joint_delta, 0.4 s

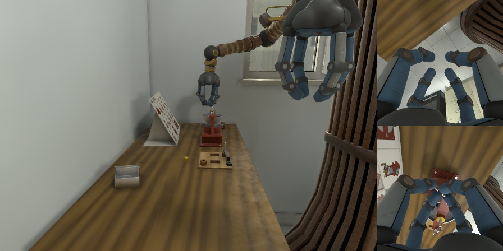R joints 96 78 -111 119 67 -76 -111, 467 -526 197, 6 0 -100, -75 66 -4, 26, tips 0 -22 179, 11 0 173, 0 23 178, -12 0 173. L joints -88 -62 98 140 77 -115 132, 413 416 368, 0 0 -100, 0 -100 0, 36, tips 0 28 179, 27 0 179, 0 -27 179, -27 0 179. Torso joints 524. Base. Camera 703 892 420, -9 -97 -24, -100 9 0

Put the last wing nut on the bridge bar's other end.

R498497491572484476560485t500509495i500500500m500487493r500500499 L500500500500500500500499t500499500i500500501m500500501r500500501 B500500500
